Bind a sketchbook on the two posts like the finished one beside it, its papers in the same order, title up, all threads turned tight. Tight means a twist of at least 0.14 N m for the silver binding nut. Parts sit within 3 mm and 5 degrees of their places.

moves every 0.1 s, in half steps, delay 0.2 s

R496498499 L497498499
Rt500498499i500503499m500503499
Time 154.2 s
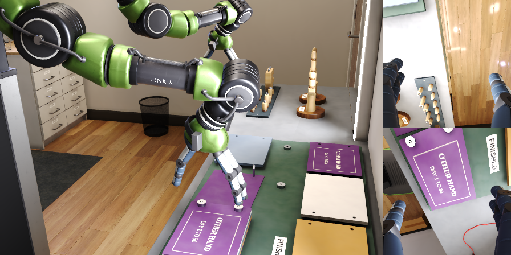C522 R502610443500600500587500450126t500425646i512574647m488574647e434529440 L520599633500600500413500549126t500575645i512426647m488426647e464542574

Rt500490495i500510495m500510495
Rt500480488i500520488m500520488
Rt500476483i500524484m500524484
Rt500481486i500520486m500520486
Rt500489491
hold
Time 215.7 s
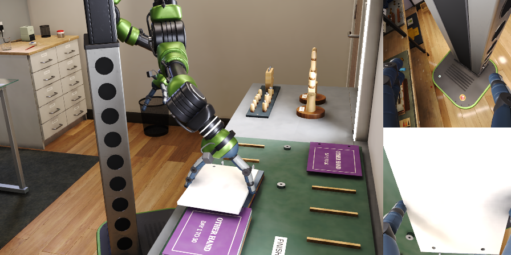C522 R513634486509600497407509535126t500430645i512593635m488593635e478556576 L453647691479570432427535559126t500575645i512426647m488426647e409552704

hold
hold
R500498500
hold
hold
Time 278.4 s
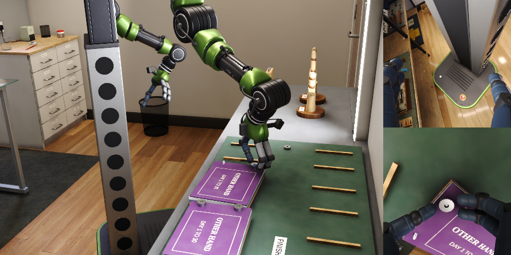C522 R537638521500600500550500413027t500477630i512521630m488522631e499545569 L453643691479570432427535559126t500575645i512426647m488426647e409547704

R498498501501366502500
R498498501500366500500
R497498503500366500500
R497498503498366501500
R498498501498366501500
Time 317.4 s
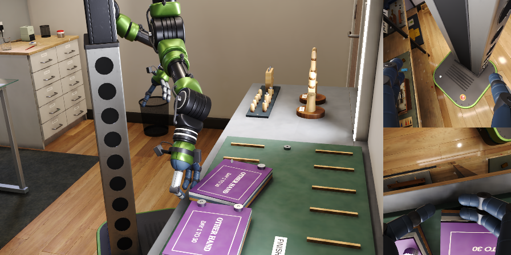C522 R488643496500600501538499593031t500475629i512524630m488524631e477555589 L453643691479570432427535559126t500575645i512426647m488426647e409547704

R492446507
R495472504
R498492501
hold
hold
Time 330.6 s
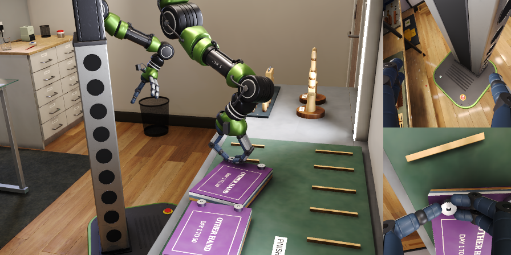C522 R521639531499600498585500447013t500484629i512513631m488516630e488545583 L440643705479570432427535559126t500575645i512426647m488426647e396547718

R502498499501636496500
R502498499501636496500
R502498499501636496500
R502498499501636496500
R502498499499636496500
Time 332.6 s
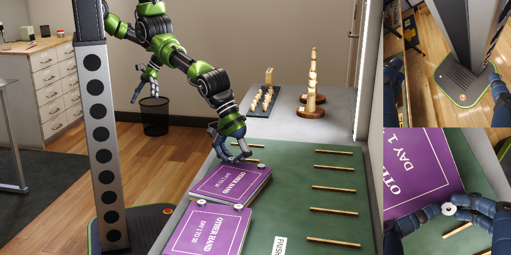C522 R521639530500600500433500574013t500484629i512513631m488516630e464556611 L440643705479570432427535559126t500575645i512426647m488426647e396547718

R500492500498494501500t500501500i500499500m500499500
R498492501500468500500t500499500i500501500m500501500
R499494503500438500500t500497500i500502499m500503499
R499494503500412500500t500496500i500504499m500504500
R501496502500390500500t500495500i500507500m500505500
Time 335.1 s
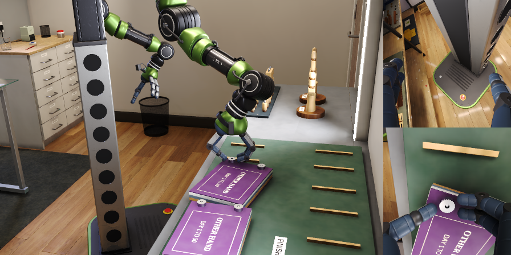C522 R521638531501600500600499501027t500478629i512522631m488522631e486547589 L440643705479570432427535559126t500575645i512426647m488426647e396547718

R499498503500366500500
R499498503500366500500
R497498503498366501500
R496500501497366499500
R499500503497370499500
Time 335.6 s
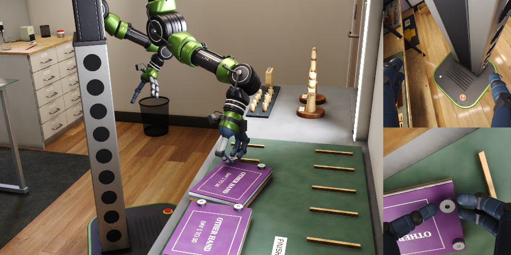C522 R521638531500600501552499585027t500478629i512522631m488522631e475554603 L440643705479570432427535559126t500575645i512426647m488426647e396547718

R499498503499382498500
R498498501499394498500
R499498498499416498500
R499500498497448499500
R499498498
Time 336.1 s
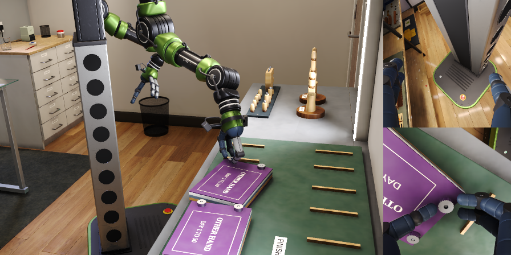C522 R521638531499600501460499592027t500478629i512522631m488522631e465556612 L440643705479570432427535559126t500575645i512426647m488426647e396547718

hold
hold
hold
R501502502t500505500i500495500m500495500
R501504502502500499500
Rt500505500i500495500m500495500
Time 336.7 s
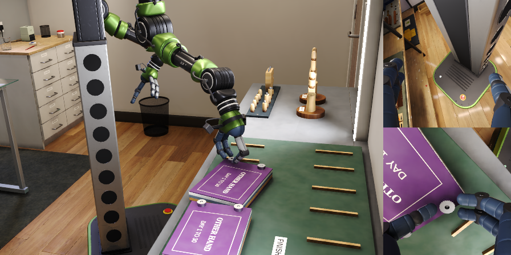C522 R521638531500600500451500587026t500478629i512522631m488521631e464556613 L440643705479570432427535559126t500575645i512426647m488426647e396547718

R500500500502506499500t500499500i500495500m500494500
R500500500500532500500t500499500i500495500m500495500
R498500501500562500500i500495500m500494500
R499500498500588500500i500495500m500499500
R499498498500608500500t500502499i500499499m500499499
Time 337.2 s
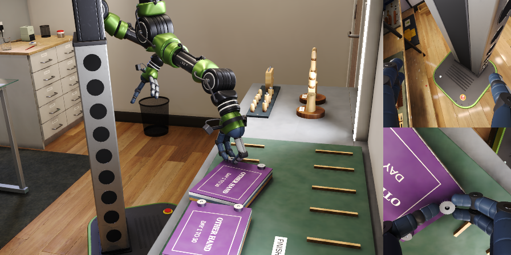C522 R521639531500600501460499592016t500481630i512514631m488514631e465556612 L440643705479570432427535559126t500575645i512426647m488426647e396547718

R499498496498620501500t500504498i500499499m500497498
R499498496498630501500t500506497i500498498m500495497
R499498496499632503500
R497498499501634502500t500505498m500493497
R497498499501636502500i500496498
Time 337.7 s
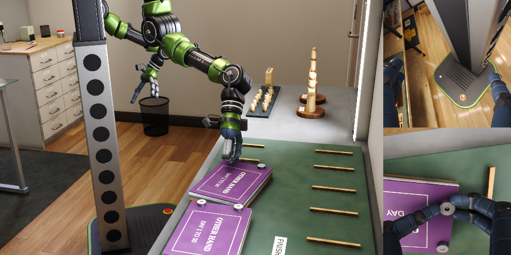C522 R521639531501600501541499591014t500482629i512513631m488514631e471555607 L440643705479570432427535559126t500575645i512426647m488426647e396547718

R496496499501636502500
R496496501501636502500
R497496503503636501500
R497496503503636501500
R497496503504636501500
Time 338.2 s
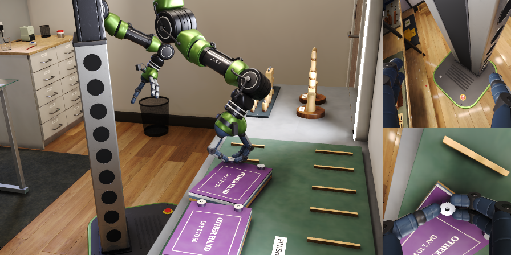C522 R521639531501600499599499514013t500483629i512512631m488513631e483550594 L440643705479570432427535559126t500575645i512426647m488426647e396547718

R497496505504634501500
R497496505502634499500
R498496507502634499500
R498496507502636499500
R500496506501636497500
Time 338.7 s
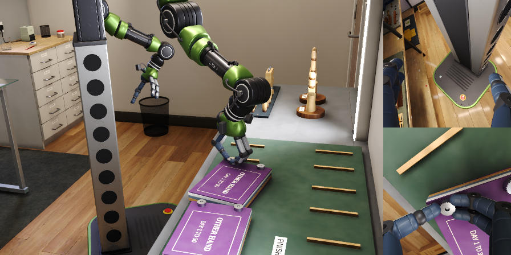C522 R521639531500600499565500424013t500483629i512512631m488513631e488544581 L440643705479570432427535559126t500575645i512426647m488426647e396547718

R502496506501636497500
R502496506501636497500
R503496503501636497500
R503496503501636497500
R503496501499636498500
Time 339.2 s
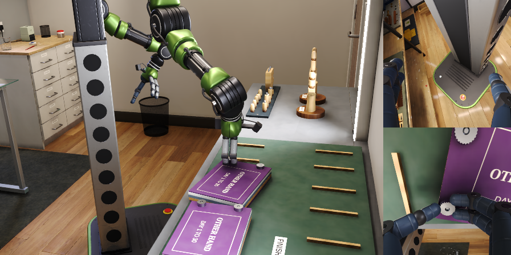C522 R521639531499600500470499405013t500483629i512512631m488513632e480547583 L440643705479570432427535559126t500575645i512426647m488426647e396548718

R503496501499634498500
R503496501499636498500m500493495
R502496499499636498500
R502496499497636499500
R502496499497632499500
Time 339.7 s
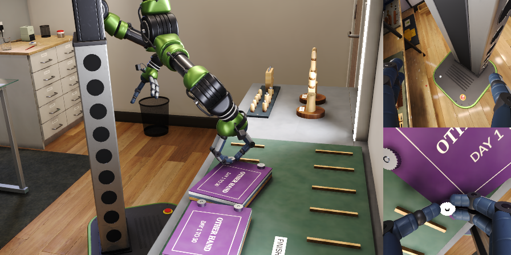C522 R521639531499600501403499475013t500483629i512512630m488513631e470553598 L440643705479570432427535559126t500575645i512426647m488426647e396547718

R502496499496620499500
R501496497497608499500
R501494497497588499500
R503494497497556497500
hold
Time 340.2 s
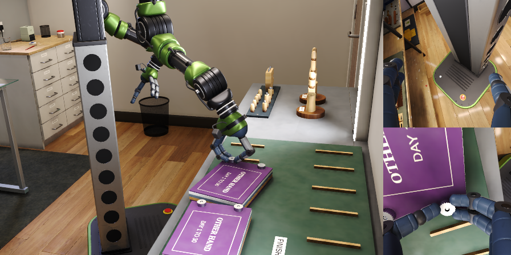C522 R521639531499600501421498561013t500483629i512512630m488513631e465556610 L440643705479570432427535559126t500575645i512426647m488426647e396547718

hold
hold
hold
R498494501t500502499i500498499m500496497
R498492501500496500500t500501500i500499500m500499500
R498492501501468502500t500499500i500501500m500501500
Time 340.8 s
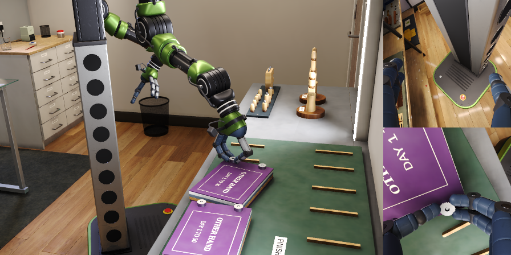C522 R522639531500600500433500574013t500483629i512512630m488513631e464556612 L440643705479570432427535559126t500575645i512426647m488426647e396547718

R499494503503438501500t500497500i500503500m500503500
R499494503502410499500t500496499i500504499m500504499
R499498503501390497500t500495500i500508500m500508499
R501500502499376498500t500498500m500506499
R502498499499368496500
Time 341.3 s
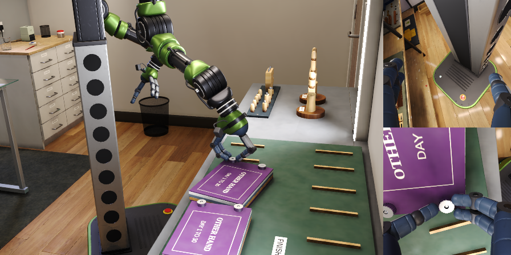C522 R522638531499600501410499545020t500479629i512515630m488517631e465556610 L440643705479570432427535559126t500575645i512426647m488426647e396547718

R502498499499366498500m500501500
R500498500499364498500i500501500
R501498502500364500500
R499498503502366499500
R499498503502366499500
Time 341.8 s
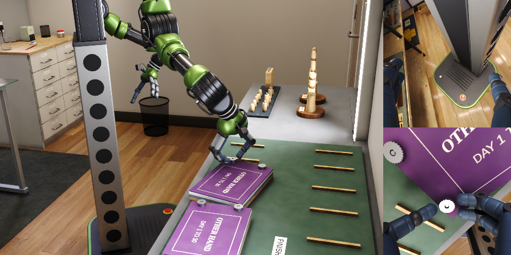C522 R522638531500600499413500450026t500478629i512521631m488522631e470553597 L440643705479570432427535559126t500575645i512426647m488426647e396547718

R499498503503366501500
R499498503501364502500
R499496503501366502500
R499496503500366500500
R499496503500366500500
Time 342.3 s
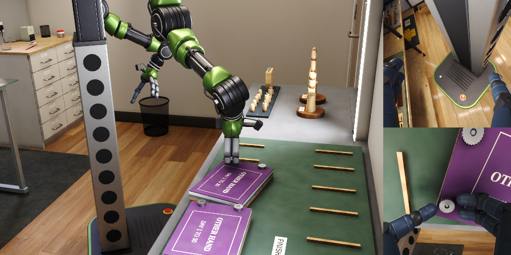C522 R522638531500600500497500400026t500478629i512521631m488522631e481546582 L440643705479570432427535559126t500575645i512426647m488426647e396547718

R499498503500366500500
R499498503500366500500
R499498503500366500500
R499498503500366500500
R499498503498366501500
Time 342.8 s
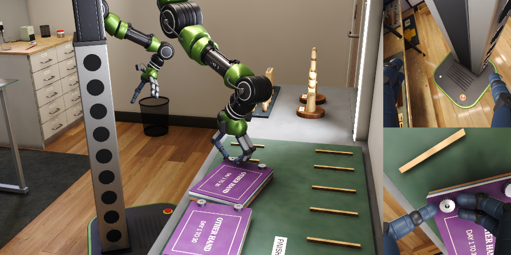C522 R522638531501600500583499444026t500478629i512521631m488522631e488544582 L440643705479570432427535559126t500575645i512426647m488426647e396547718

R498498501498366501500
R496498501498366501500
R497498503498366501500
R499498503498364501500
R499498503497364499500
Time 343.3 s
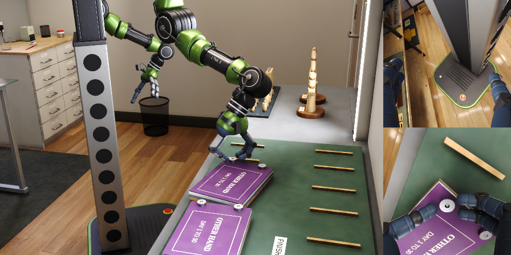C522 R522638531501600501592499540026t500478629i512521631m488522631e483550594 L440643705479570432427535559126t500575645i512426647m488426647e396547718

R499498503497366499500
R499498503499366498500
R500498500499370498500
R500498500499382498500
R500500500497394497500
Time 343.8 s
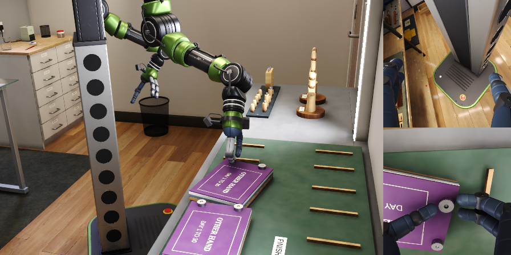C522 R522638531500600502514498599026t500478629i512521631m488522631e470555607 L440643705479570432427535559126t500575645i512426647m488426647e396547718

R500500500497416497500
R497498499497448499500
hold
hold
hold
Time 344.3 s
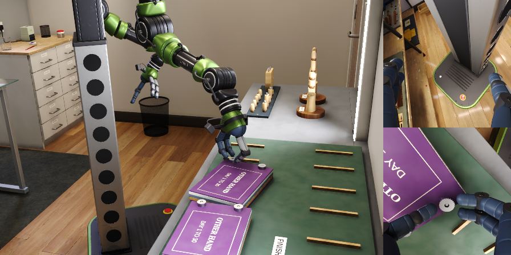C522 R522638531500600500451500587026t500478629i512521631m488522631e465556612 L440643705479570432427535559126t500575645i512426647m488426647e396547718

hold
R498504501t500504501i500495500m500495500
R498508501499500498500
Rt500505500i500495500m500495500
R500504500500504500500t500505500i500495500m500495500
R500502500500532500500t500501500i500495500m500495500
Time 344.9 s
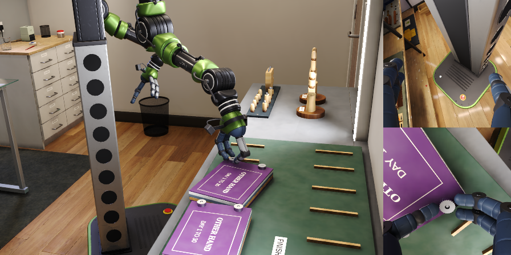C522 R522639531500600500451500587019t500481630i512517631m488518631e464556612 L440643705479570432427535559126t500575645i512426647m488426647e396547718

R500500500500562500500t500499500i500495500m500495500
R498500501500588500500t500501499i500499499m500500499
R499498498500608500500t500505498i500499499m500499499
R499498498500620500500t500507497i500498498m500498498
R499498498499630503500t500507497
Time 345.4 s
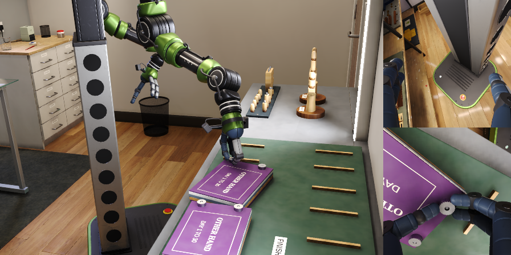C522 R522639531501600501485499599015t500482630i512513631m488514631e466556611 L440643705479570432427535559126t500575645i512426647m488426647e396547718

R497498499499632503500t500505498
R497498499499634503500t500505497m500496498
R498498501500634500500t500505497i500496498
R498498501500636500500m500495498
R496498501500636500500
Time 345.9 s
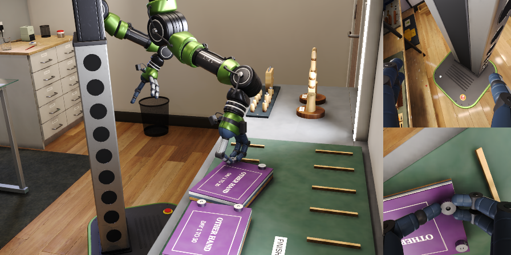C522 R522639531501600500573499569014t500484629i512515631m488515631e476553602 L440643705479570432427535559126t500575645i512426647m488426647e396547718

R496496501503636501500
R497496503503634501500
R497496503504634501500
R499498504502636499500
R499498504502636499500
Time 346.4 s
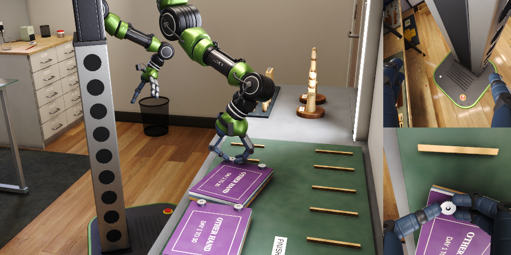C522 R522640531500600499597499475014t500484629i512515631m488515631e487547588 L440643705479570432427535559126t500575645i512426647m488426647e396547718

R499496504502636499500
R499496504503636497500
R501498504501636497500
R501498504501636497500
R501498504501636497500
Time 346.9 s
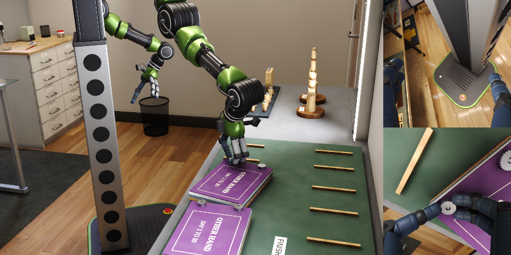C522 R522639532499600499530499405014t500484629i512515631m488515631e486544580 L440643705479570432427535559126t500575645i512426647m488426647e396547718

R503496503501636496500
R503496503501636496500
R503496503499636496500
R503498501499636496500
R503498501499636496500
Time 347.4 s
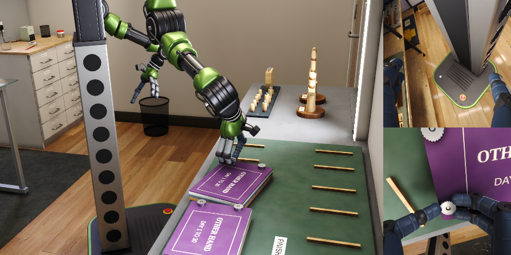C522 R522640532499600500436499423014t500484629i512515631m488515631e476550588 L440643705479570432427535559126t500575645i512426647m488426647e396548718

R502496499499636496500
R502496499499636496500
R502496499497634497500
R502496499497622497500
R502496499497610499500
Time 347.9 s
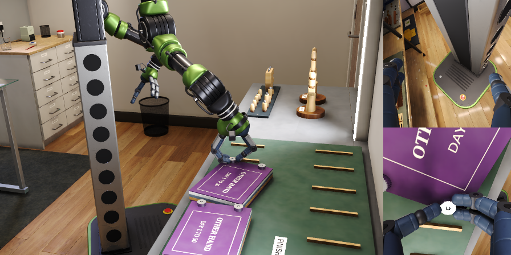C522 R522640531499600501401499514013t500484629i512515631m488515631e468555604 L440643705479570432427535559126t500575645i512426647m488426647e396547718

R502496499497590497500
R504496499497556497500
R504496499497526497500
hold
Rt500504498
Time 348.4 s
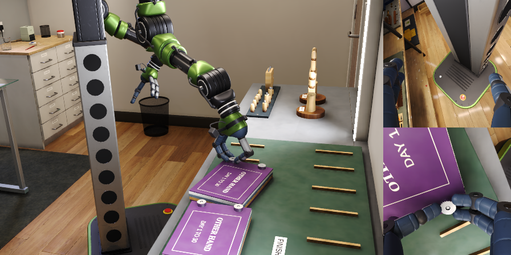C522 R522640531500600501431499572014t500484629i512515631m488515631e465556611 L440643705479570432427535559126t500575645i512426647m488426647e396547718

Rt500503499i500497498
Rt500502499i500498499m500498498
R500492500t500501500i500499500m500499500
R498490501498488501500t500499500i500501500m500501500
R498490501500458500500t500497500i500503500m500502500
R498496501500428500500t500496500i500504500m500504500
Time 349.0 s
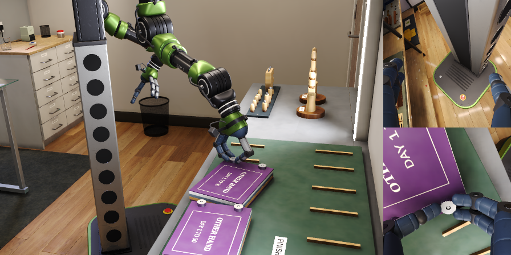C522 R523639531500600500432500573015t500483629i512515631m488515631e465556612 L440643705479570432427535559126t500575645i512426647m488426647e396547718

R500498500500404500500t500495500i500506500m500506500
R501500502499386498500
R500498500499376498500
R500498500499370498500
R500498500499368498500
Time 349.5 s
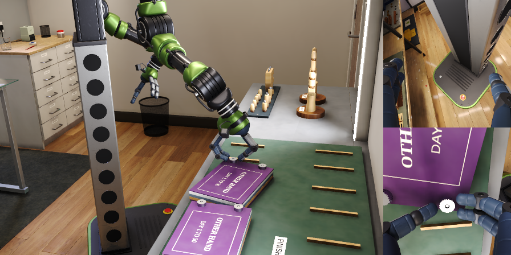C522 R522638531499600500402499521026t500478630i512521631m488521631e466556608 L440643705479570432427535559126t500575645i512426647m488426647e396547718

R501498502499368498500
R499498503500370500500
R499496503500370500500
R499496503503370501500
R498496501503368501500
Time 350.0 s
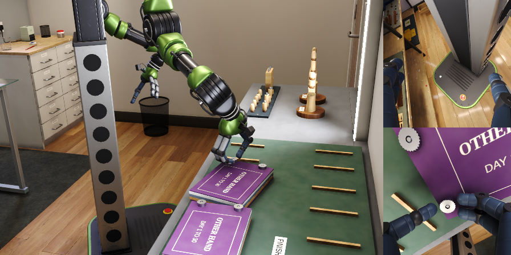C522 R523639531500600499428500430027t500478630i512522631m488522631e472552593 L440643705479570432427535559126t500575645i512426647m488426647e396547718

R498498501501370502500
R499498503500370500500
R499498503500370500500
R499496503500370500500
R499498503501370502500
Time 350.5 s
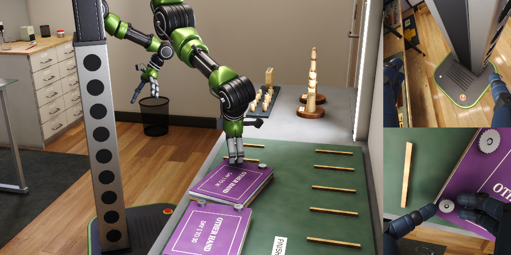C522 R522639531501600499518499402027t500478630i512522631m488522631e483545581 L440643705479570432427535559126t500575645i512426647m488426647e396547718

R499498503501370502500
R499498503498368501500
R496498501498368501500
R497498503498370501500
R496496501498370501500
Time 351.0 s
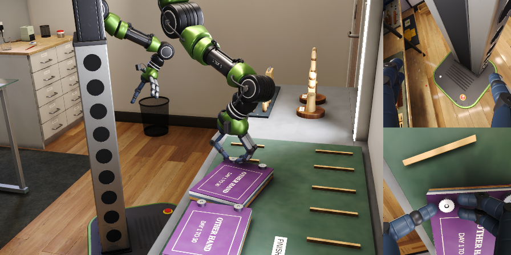C522 R522638531501600500592499461027t500478630i512522631m488522631e488544583 L440643705479570432427535559126t500575645i512426647m488426647e396547718

R499498503498370501500
R496498501498370501500
R499498503498370501500
R496498501498370501500
R499498503498370501500
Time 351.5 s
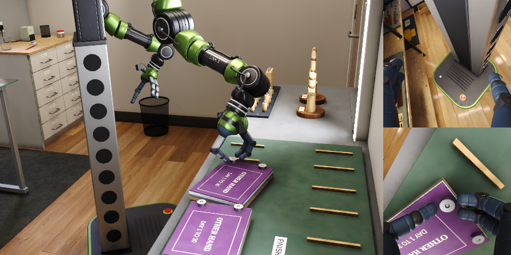C522 R522638531501600501584499554027t500478630i512522631m488522631e481551597 L440643705479570432427535559126t500575645i512426647m488426647e396547718

R499500503498370501500
R498498501497396499500
R497498499497440499500
hold
hold
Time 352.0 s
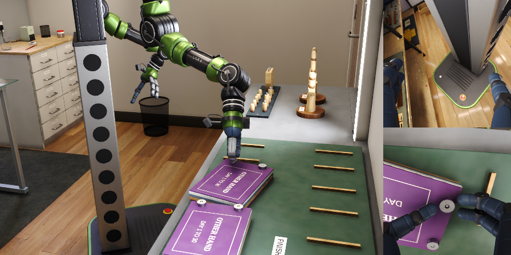C522 R522638531500600500509500600027t500478630i512522631m488522631e469555608 L440643705479570432427535559126t500575645i512426647m488426647e396547718

hold
R499500503t500501500i500499500m500499500
R499504503t500505500i500494500m500494500
R499510504502498499500
Rt500505500i500494500m500494500
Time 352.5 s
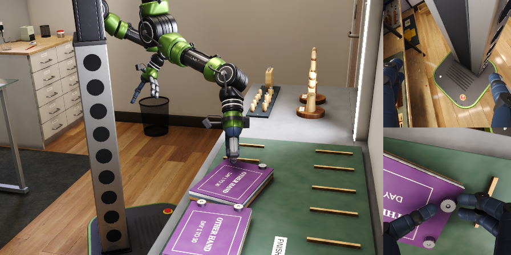C522 R522638531500600500504500600026t500478630i512521631m488521631e468556610 L440643705479570432427535559126t500575645i512426647m488426647e396547718

Ri500494499m500494499
Rt500499500i500494500m500494500
R499500503500506500500t500499500i500495500m500497500
R499500503500530500500t500502499i500500499m500499499
R498502501500558500500t500506498i500499498m500498498
